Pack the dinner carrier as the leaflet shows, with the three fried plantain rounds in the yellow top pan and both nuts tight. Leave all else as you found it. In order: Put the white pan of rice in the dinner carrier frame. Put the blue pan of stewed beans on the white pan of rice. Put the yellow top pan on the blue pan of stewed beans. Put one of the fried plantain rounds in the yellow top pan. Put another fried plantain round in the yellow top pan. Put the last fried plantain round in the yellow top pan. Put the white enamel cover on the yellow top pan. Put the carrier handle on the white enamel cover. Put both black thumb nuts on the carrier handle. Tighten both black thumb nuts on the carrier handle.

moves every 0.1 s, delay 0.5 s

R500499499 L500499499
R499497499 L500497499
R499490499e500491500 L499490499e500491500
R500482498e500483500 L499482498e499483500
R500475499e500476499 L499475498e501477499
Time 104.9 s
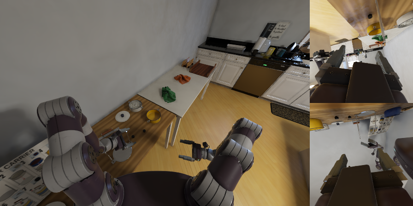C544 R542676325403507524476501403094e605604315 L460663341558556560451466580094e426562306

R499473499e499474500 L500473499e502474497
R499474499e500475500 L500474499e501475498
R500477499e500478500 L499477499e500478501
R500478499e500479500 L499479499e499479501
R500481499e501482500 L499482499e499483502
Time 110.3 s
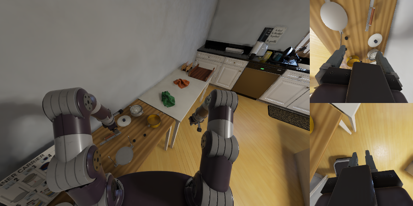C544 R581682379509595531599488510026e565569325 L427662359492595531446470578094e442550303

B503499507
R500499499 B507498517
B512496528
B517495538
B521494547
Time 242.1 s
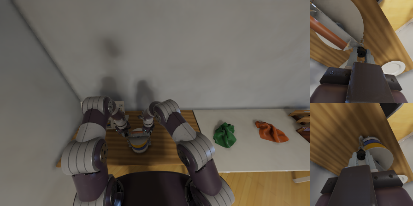C544 R488688360500600500446500416025e512578320 L443688357500600500416500446026e447571320

R501500498500500500509 L501500499500499500508
R501500499500499500500
L501499499500500500500
R500499499500498500500 L501499499500498500500
R501499499500488500500 L501499499500488500500
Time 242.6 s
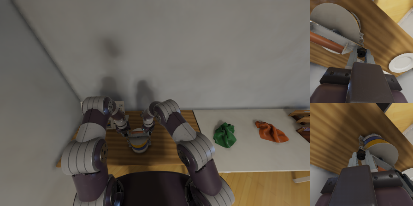C544 R489688360500600500432500426025e513578320 L443688357500600500408500461026e447571319

R502499498500475500500 L500499499500475500500
R502499498500459501500 L500499498500459500500
R501499499500447501500 L501498499500447501500
R501499499500443501500 L501499499500443501500
R501499499499442501500 L501499499500442501500
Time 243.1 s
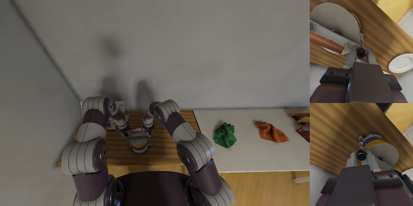C544 R489688360500600500433500426034e512579320 L443688357500600500408500460034e447572320

R501499499499441501500 L501499499500441501500
R501500499500441501500 L501499499500441501500
R501500499500441501500 L501499499500441500500
R501499499500441501500 L501499498500442500500
R500499499500441501500 L501499499499441501500
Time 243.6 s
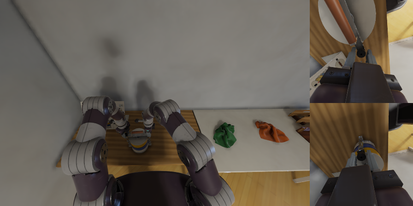C544 R489688360500600500505500400034e513578320 L443688357500600500463500407034e447571320

R501499499500442500500 L501499499499441501500
R501499499500442500500 L501499499500441501500
R501499499499442501500 L501499499500442501500
R501499498499441501500 L501499499500442501500
R501500499500441501500 L501499499500441501500
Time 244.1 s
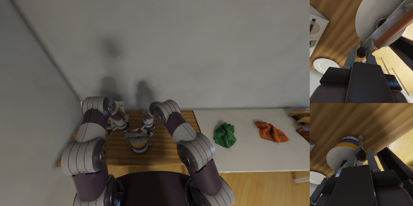C544 R489688360500600500591500459034e513578320 L443688356500600500565500424034e447571319

R501500499500441501500 L501499499501441501500
R501499499500441500500 L501499499501441501500
R501499499500442500500 L501499499500442500500
R501499499500442501500 L500499499500442500500
R501499499500441501500 L500499499500441501500
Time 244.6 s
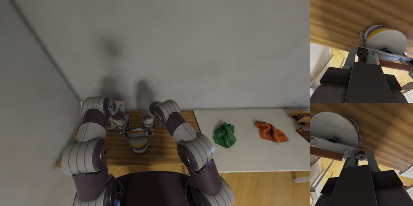C544 R489688360500600500579500562034e513578320 L443688356500600499597500523034e447572320

R501499499500441501500 L501499499500441501500
R501499499500442501500 L501499499500442501500
R501499499500442501500 L501499499500442501500
R500499499500441501500 L501499499500441501500
R500499499500443501500 L501499499500443501500
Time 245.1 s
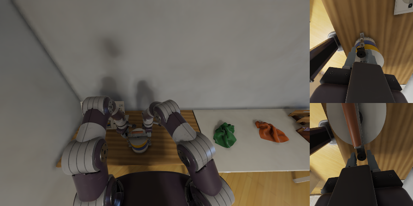C544 R489688360500600500481500598034e513579320 L443688357500600500524500597034e447572320

R501499499500454501500 L501499499501454501500
R501499499500467500466 L501499499501467501466
R501499499500482500500 L501499499500482500500
hold
hold
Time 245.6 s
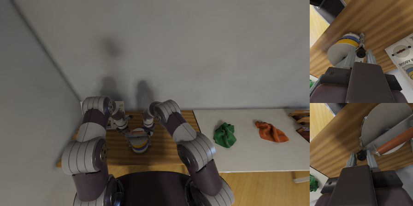C544 R489688360500600500404500528034e513579320 L443688356500600499425501566034e447572320

R501499499500502500500 L501499499500502500500
R501499499500512500500 L501499499500512500500
R501499499500525500500 L501499499500525500500
R501499499500541500500 L501499499500541499500
R501499499500552499500 L501499499500553499500
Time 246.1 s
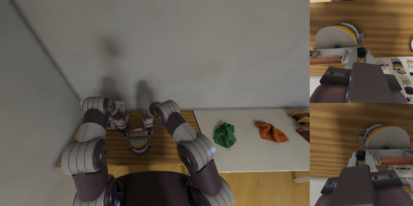C544 R489688360500600500403500476026e513579320 L443688357500600500402500519026e447572320

R501499499500557499500 L501499499500558499500
R501499499500558499500 L501499499500558499500
R501499499500559498500 L501499499500558499500
R501499499500559498500e497499503 L501499499499558498500e499501500
R501499499500559498500 L501499498499559498500
